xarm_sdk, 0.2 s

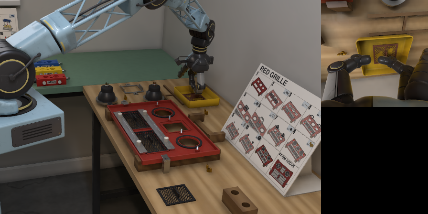R 921 141 29, 5 7 -100, 40 91 8, 16, tips 0 -21 158, 30 126 156, 0 19 160, -30 124 157. Camera -332 -1118 728, 59 70 -41, 78 -62 6
arm.set_servo_cartesian([920.6, 140.8, 29.1, 175.4, 0.9, 156.3])
arm.set_gripper_position(89)
arm.move_thumb(0.0, -20.7, 157.6)
arm.move_index(30.3, 125.7, 156.1)
arm.move_middle(0.0, 18.5, 160.1)
arm.move_ring(-30.3, 124.2, 156.8)

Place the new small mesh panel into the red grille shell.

arm.set_servo_cartesian([881.5, 104.1, 33.9, 175.4, 0.4, 149.8])
arm.move_thumb(0.0, -21.1, 157.7)
arm.move_index(30.3, 124.2, 156.7)
arm.move_middle(0.0, 18.9, 160.1)
arm.move_ring(-30.3, 124.3, 156.7)
